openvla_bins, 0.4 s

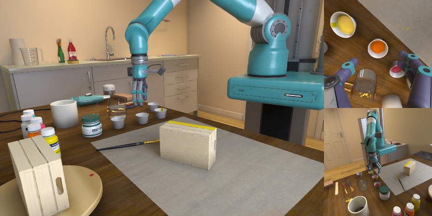R -72 -29 774, 4 96 27, -18 27 -95, 67, tips 0 -42 122, 10 40 123, -10 40 123. Camera 994, -3 -96 -27

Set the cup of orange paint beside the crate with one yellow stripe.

129 157 136 128 128 128 145 128 133 128 128 125 128 128 125 128
